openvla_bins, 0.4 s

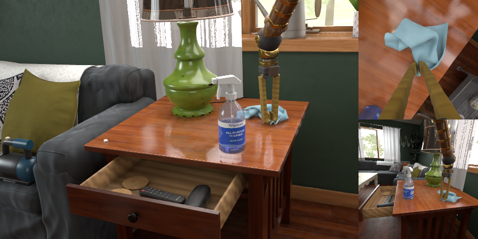R 369 -7 1575, 9 94 33, 97 -17 20, 4. Camera 1188, -7 -94 -33

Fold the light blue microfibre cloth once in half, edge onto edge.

127 110 125 128 127 129 0
